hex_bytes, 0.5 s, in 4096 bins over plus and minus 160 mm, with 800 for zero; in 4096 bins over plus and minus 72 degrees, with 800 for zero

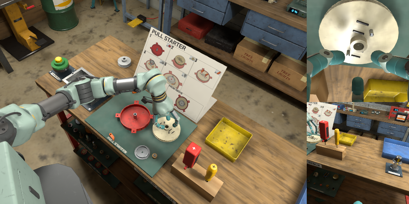R 142 638 -132, 42 12 90, 82 38 -43, 142, tips 0 -82 147, 71 41 147, -71 41 147. L 91 874 577, 29 94 -17, 3 17 98, 42, tips 0 29 146, 25 -15 146, -25 -15 146. Base. Camera 950, 2 78 62, 100 -3 0

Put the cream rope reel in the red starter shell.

80080080080080080000080080080080080080080080080082581A88D817804848B4B800800800800800800800800800800800800
